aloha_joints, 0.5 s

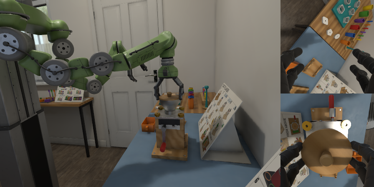R joints -17 50 34 26 125 141 -23, 657 -24 263, 1 0 -100, -97 26 0, 90, tips 19 -54 148, 18 52 147, -18 52 147, -18 -54 147. L joints 29 -4 57 94 124 144 -57, 512 431 328, 52 27 -81, 71 38 59, 98, tips 19 57 147, 18 -57 147, -18 -57 147, -18 57 147. Torso joints 751. Base. Camera 544 -840 466, -3 98 -21, 100 1 -8
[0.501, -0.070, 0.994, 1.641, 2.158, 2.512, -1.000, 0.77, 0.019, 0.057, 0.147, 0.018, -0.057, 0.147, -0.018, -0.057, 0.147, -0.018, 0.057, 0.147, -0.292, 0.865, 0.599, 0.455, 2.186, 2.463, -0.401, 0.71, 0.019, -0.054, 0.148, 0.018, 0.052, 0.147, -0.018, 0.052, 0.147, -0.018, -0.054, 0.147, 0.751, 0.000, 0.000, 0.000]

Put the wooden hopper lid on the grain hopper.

[0.501, -0.070, 0.994, 1.640, 2.157, 2.513, -1.000, 0.78, 0.019, 0.057, 0.147, 0.018, -0.057, 0.147, -0.018, -0.057, 0.147, -0.018, 0.057, 0.147, -0.292, 0.861, 0.600, 0.457, 2.184, 2.461, -0.400, 0.80, 0.019, -0.061, 0.147, 0.018, 0.059, 0.147, -0.018, 0.059, 0.147, -0.018, -0.060, 0.146, 0.751, 0.000, 0.000, 0.000]
